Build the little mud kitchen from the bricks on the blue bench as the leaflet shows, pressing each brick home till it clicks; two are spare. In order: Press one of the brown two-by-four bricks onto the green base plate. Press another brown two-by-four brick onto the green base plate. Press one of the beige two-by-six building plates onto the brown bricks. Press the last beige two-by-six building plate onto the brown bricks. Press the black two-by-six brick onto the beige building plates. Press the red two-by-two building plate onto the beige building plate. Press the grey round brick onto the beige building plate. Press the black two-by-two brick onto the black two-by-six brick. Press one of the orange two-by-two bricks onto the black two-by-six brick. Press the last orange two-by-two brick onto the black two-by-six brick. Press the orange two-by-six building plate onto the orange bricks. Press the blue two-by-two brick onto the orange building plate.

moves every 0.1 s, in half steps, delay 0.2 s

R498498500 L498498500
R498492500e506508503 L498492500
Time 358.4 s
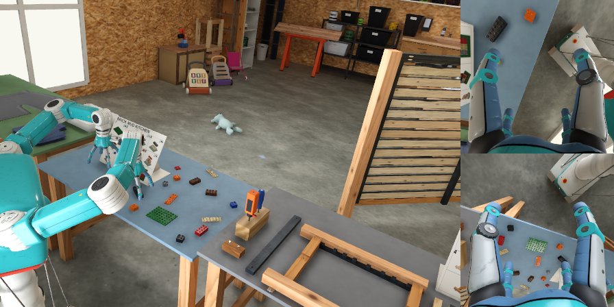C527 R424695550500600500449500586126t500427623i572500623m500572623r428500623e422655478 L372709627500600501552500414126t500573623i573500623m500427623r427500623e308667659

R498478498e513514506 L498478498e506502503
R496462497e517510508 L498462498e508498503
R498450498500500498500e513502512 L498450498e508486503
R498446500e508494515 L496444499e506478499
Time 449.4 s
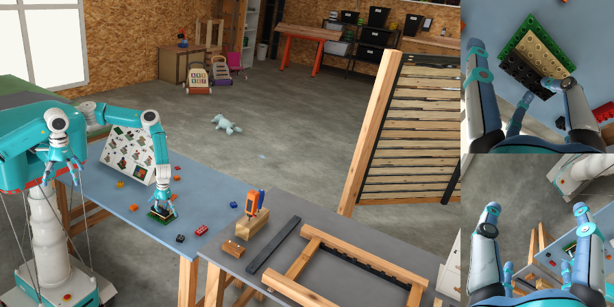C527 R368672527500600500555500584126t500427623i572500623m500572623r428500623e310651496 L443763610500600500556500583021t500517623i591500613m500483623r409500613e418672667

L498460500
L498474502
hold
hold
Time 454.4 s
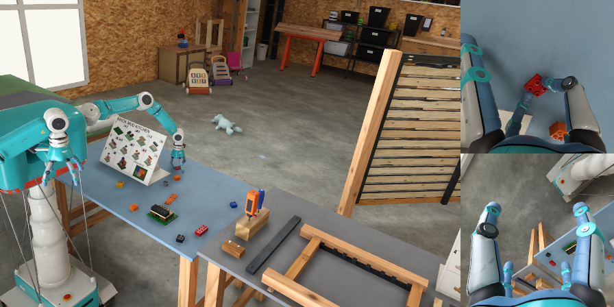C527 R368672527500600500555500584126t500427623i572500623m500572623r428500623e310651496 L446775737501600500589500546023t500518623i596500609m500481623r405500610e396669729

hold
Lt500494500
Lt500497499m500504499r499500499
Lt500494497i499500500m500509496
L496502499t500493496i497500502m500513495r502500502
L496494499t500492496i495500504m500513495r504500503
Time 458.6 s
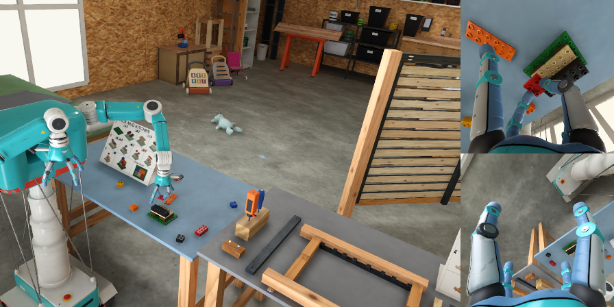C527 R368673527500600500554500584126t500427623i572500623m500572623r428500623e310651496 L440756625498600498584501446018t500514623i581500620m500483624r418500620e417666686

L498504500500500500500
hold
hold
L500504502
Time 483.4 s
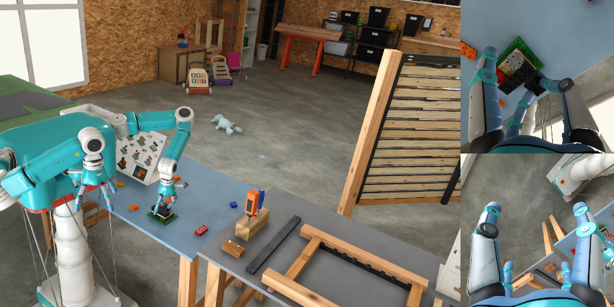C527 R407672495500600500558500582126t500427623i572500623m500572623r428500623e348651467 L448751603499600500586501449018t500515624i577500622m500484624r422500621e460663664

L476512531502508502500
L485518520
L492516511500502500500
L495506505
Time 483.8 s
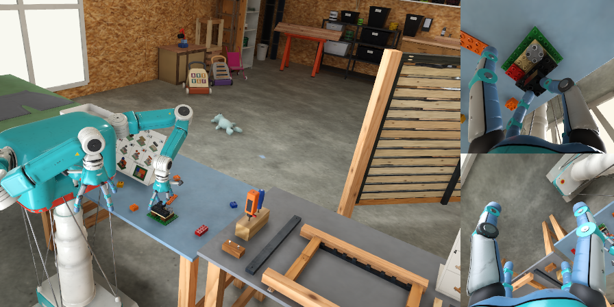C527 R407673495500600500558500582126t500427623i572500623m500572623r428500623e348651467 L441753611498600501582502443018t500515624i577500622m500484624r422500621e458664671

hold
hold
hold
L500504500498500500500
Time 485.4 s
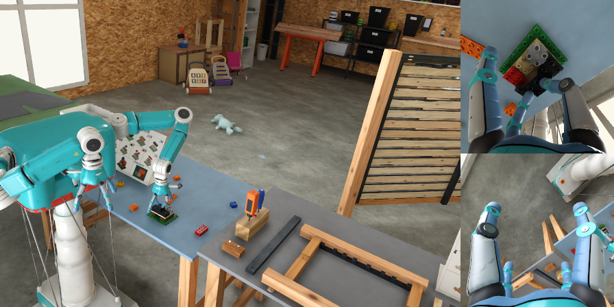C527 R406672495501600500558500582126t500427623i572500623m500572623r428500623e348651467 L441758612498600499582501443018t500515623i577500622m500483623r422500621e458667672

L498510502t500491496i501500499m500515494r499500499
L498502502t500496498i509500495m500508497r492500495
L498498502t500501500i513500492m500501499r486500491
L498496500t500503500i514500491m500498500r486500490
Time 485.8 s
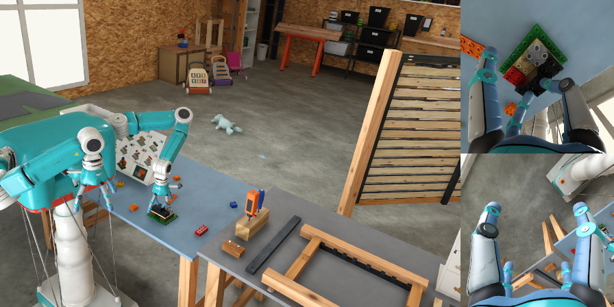C527 R407673495500600500558500582126t500427623i572500623m500572623r428500623e348651467 L441758612498600499582501443018t500515623i577500621m500483623r422500621e458667672

L498484500t500504500i512500491r489500492
L500472500i509500493m500498500r493500494
L500464502t500501500
L498464502
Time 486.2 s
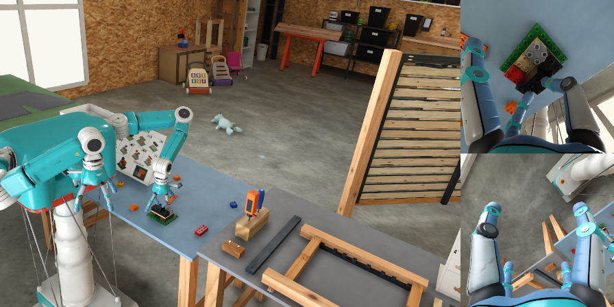C527 R407672495500600500558500582126t500427623i572500623m500572623r428500623e348651467 L441756612497600500582502443022t500518623i592500612m500482623r407500611e458666672

L498474500
Le500490500
hold
hold
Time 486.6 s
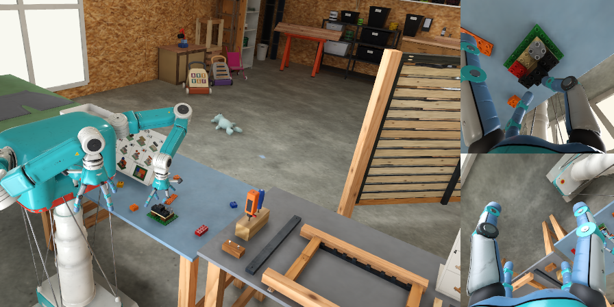C527 R407672495500600500558500582126t500427623i572500623m500572623r428500623e348651467 L441751612498600499582502443023t500518623i596500609m500482623r404500608e456663674

L498498502
hold
L505496509
L515494524
L528490544500504498500
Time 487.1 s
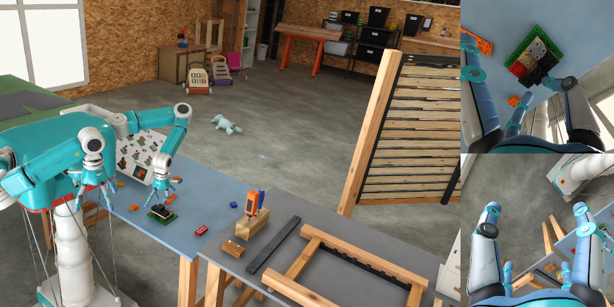C527 R407672495500600500558500582126t500427623i572500623m500572623r428500623e348651467 L441751612498600500582502443023t500518623i596500609m500482623r404500608e456662674

L540488562500506498500
L546488577498506500500
L547488589498508500500
L542488596500508498500
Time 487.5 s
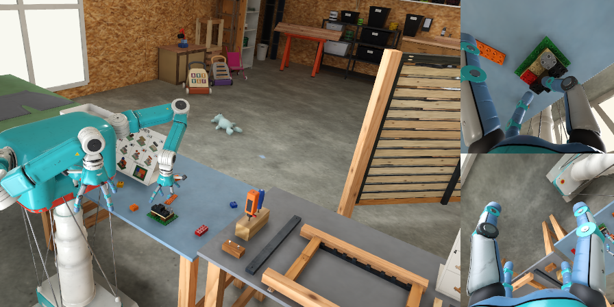C527 R407672495500600500558500582126t500427623i572500623m500572623r428500623e348651467 L447749621498600500581501441023t500518623i596500609m500482623r404500608e451659683

L537492600500508498500
L531496601500508500500
L525496604500508500500
L516498605500510498500e434484542
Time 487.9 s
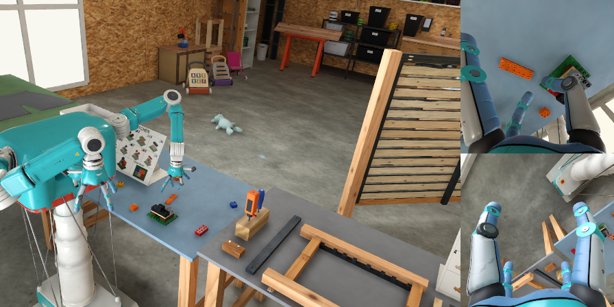C527 R407672495500600500558500582126t500427623i572500623m500572623r428500623e348651467 L456747641499600499577501436023t500518623i596500609m500482623r404500608e437653698

L508500606500510498500
L500504605500508498500
L492506606500508498500
L484508605500508498500
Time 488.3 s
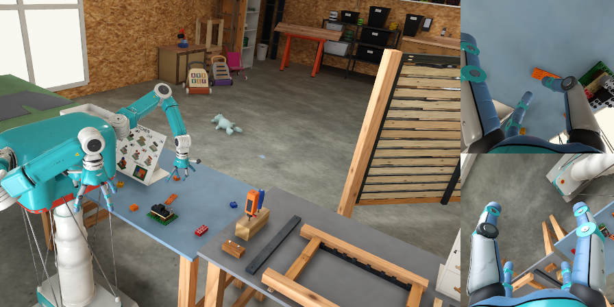C527 R407673495500600500558500582126t500427623i572500623m500572623r428500623e348651467 L460748664499600499573500431023t500518623i596500609m500482623r404500608e423649708

L476510604500508500500
L473512597500508500500e454488514
L470514589500508498500e462496511
L472518575500508498500e473498508
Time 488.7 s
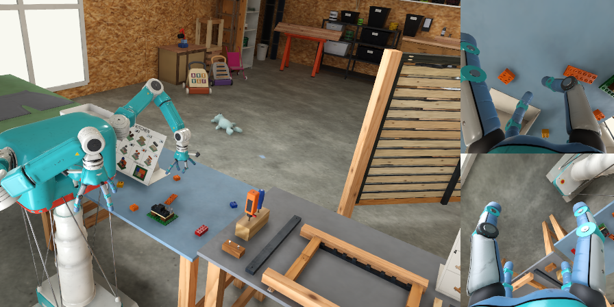C527 R407672495500600500558500582126t500427623i572500623m500572623r428500623e348651467 L456750687499600499569500427023t500518623i596500609m500482623r404500608e411645712

L476520559
L483526540502504500500
L489532521
L495526509
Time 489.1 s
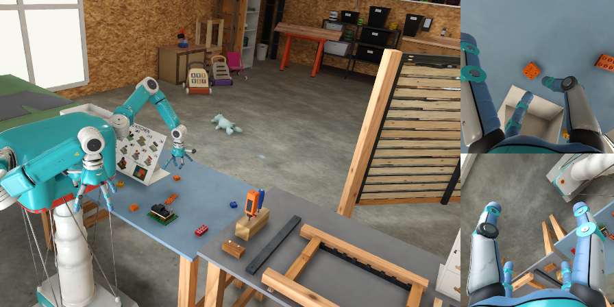C527 R407672495500600500558500582126t500427623i572500623m500572623r428500623e348651467 L450754703500600499565499424023t500518623i596500609m500482623r404500608e405645713

hold
L500500502
hold
hold
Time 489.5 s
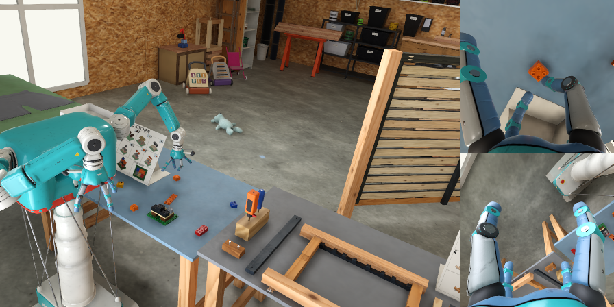C527 R407673495500600500558500582126t500427623i572500623m500572623r428500623e348651467 L449759706500600500564500423023t500518623i596500609m500482623r404500608e408646713

hold
hold
L500498498
hold
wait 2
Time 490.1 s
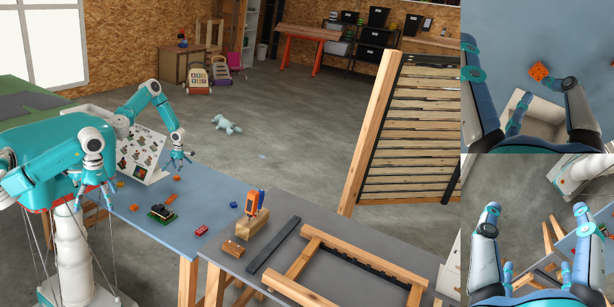C527 R407672495500600500558500582126t500427623i572500623m500572623r428500623e348651467 L449759706500600500564500423023t500518623i596500609m500482623r404500608e408646713

L498516500e528502490
L500536500500502498500e551508483
L500546500e555516483
L500544500500502500500e548518484
L500534500e540518485
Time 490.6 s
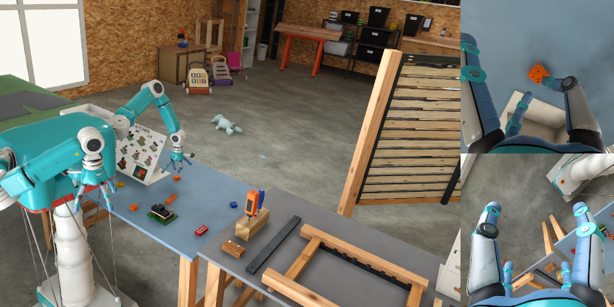C527 R407672495500600500558500582126t500427623i572500623m500572623r428500623e348651467 L449763706500600500563500423023t500518623i596500609m500482623r404500608e414646711

L500522500
hold
L498500502
Lt500497501
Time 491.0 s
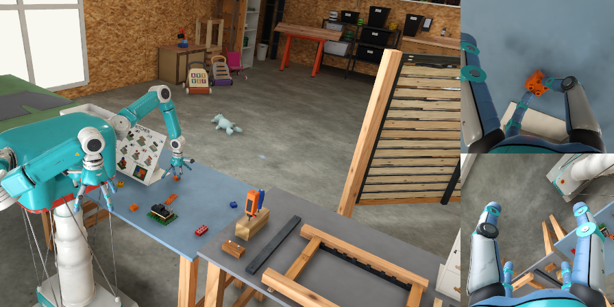C527 R407673495500600500558500582126t500427623i572500623m500572623r428500623e348651467 L449771706500600500563500422023t500518623i596500609m500482623r404500608e422650708

Lt500496501
hold
Lt500495500
Lt500498499m500502499
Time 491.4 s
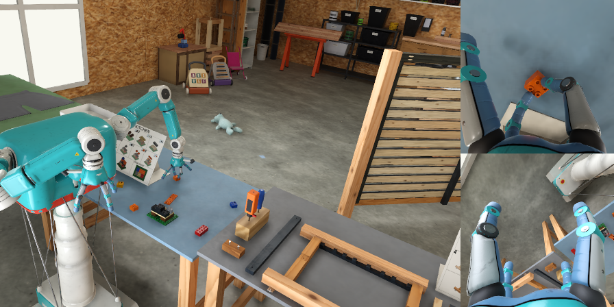C527 R407672495500600500558500582126t500427623i572500623m500572623r428500623e348651467 L449771705501600500563500422022t500516623i596500609m500481623r404500608e422650708

Lt500494497i499500501m500507497r501500501
Lt500492496i496500504m500512495r503500502
Lt500490495i495500504m500514494r505500504
Li495500504r505500504
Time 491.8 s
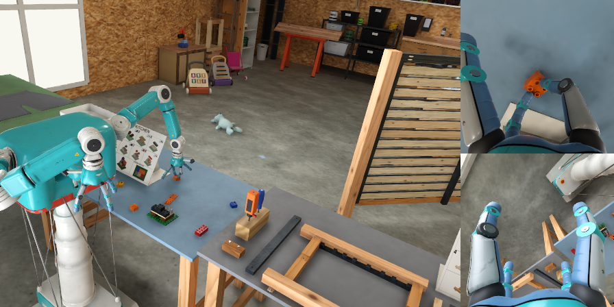C527 R407673495500600500558500582126t500427623i572500623m500572623r428500623e348651467 L449771705501600500563499422019t500514623i595500609m500482622r404500609e422650708

L498496502i495500504r505500504
L498486502i495500504r505500504
L498470502i494500504r506500504
L498454502
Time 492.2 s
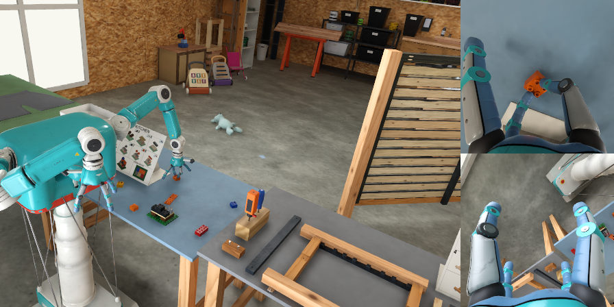C527 R407673495500600500558500582126t500427623i572500623m500572623r428500623e348651467 L449771706500600500563500422018t500514623i590500614m500482623r410500613e422650708

L498442500i495500503r506500503
L498434500i495500503r505500503
L498432500i494500503
L498436500
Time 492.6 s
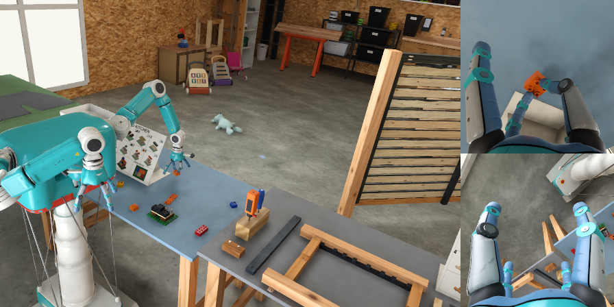C527 R407672495500600500558500582126t500427623i572500623m500572623r428500623e348651467 L449761706500600500563500422018t500514623i584500618m500482623r416500617e415645710

L500450500r504500502
L500462500i496500502r504500502
L500478500
hold
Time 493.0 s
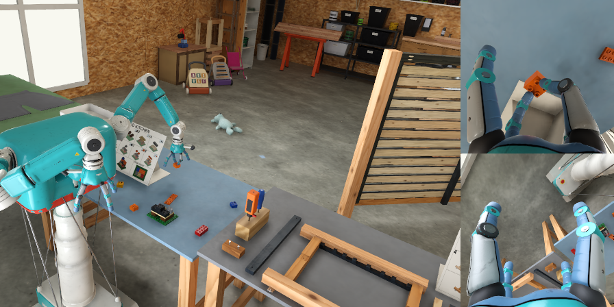C527 R407672495500600500558500582126t500427623i572500623m500572623r428500623e348651467 L449749706500600500563500422018t500514623i578500621m500482623r420500619e404639711

Lr503500502
hold
hold
hold
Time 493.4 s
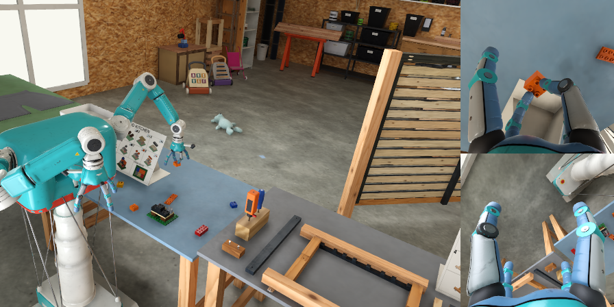C527 R407672495500600500558500582126t500427623i572500623m500572623r428500623e348651467 L449747706500600500563500422018t500514623i575500622m500482623r423500621e402638711

hold
L498498502
hold
hold
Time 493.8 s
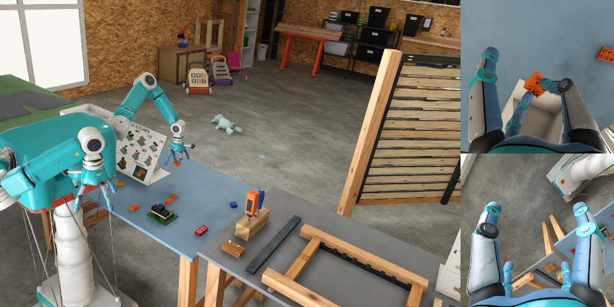C527 R407672495500600500558500582126t500427623i572500623m500572623r428500623e348651467 L449747706500600500563500422018t500514623i575500622m500482623r424500622e402638711

L500498502
hold
L503496490500504500500
L512494473500510500500e506508503
L522490453500520500500
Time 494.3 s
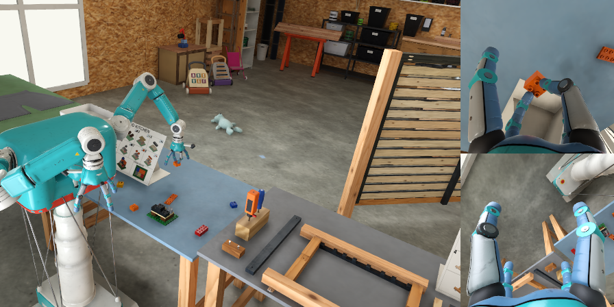C527 R407672495500600500558500582126t500427623i572500623m500572623r428500623e348651467 L449747706500600500563500422018t500514623i575500622m500482623r424500622e402638711

L531488433500526500500
L535486418500532500500
L535486406500536500500
L531488399500538500500
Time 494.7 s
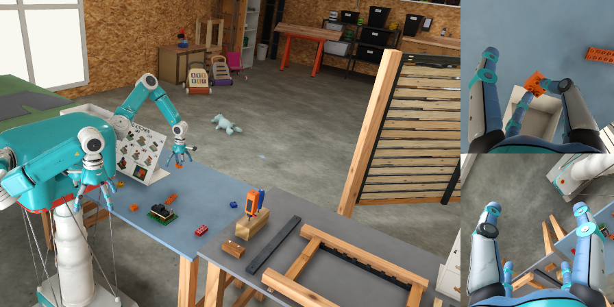C527 R407672495500600500558500582126t500427623i572500623m500572623r428500623e348651467 L453746696500600500552500415018t500514623i575500622m500482623r424500622e406639711

L526490398500538500500
L520492396500536500500
L512494393500538500500
L504496394498538502500
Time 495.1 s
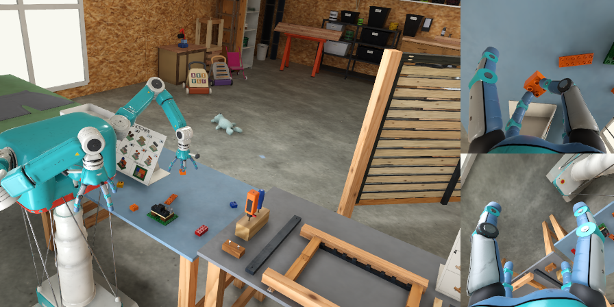C527 R407672495500600500558500582126t500427623i572500623m500572623r428500623e348651467 L461743675500600501527501404018t500514623i575500622m500482623r424500622e416643709

L498498395498538502500
L490498396500536500500
L481500397500536500500
L473502398500538500500e566532446
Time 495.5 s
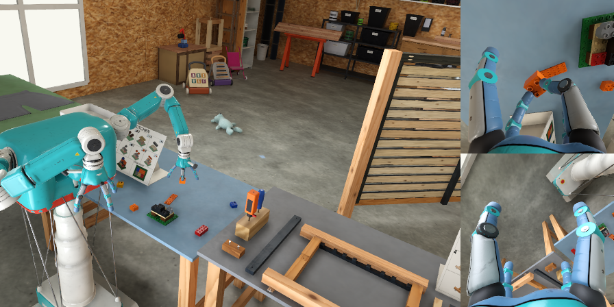C527 R407672495500600500558500582126t500427623i572500623m500572623r428500623e348651467 L463743652499600500498500400018t500514623i575500622m500482623r424500622e430650703

L467504399500538500500
L464506402500536500500
L458508408500536500500
L458510420498532500500
